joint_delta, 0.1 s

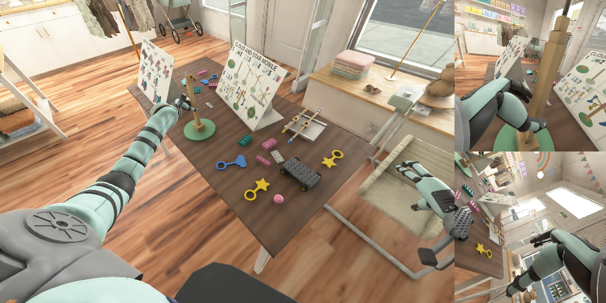R joints 12 46 -10 128 38 -51 19, 504 -234 227, 63 1 -77, 65 54 54, 81, tips 13 -10 103, 18 89 104, 3 90 105. L joints 30 39 5 69 33 -41 93, 659 495 152, 74 -36 -57, -44 -90 0, 44, tips 13 -11 104, 17 -68 105, 3 -68 105. Torso joints 239. Base. Head 26 43. Camera 134 37 639, 55 32 -77, 44 -90 -6

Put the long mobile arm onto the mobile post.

R500500500501500500500500t500500500i500500500m500500500 L474511511535516485505501t500500500i500500500m500500500 B500500500
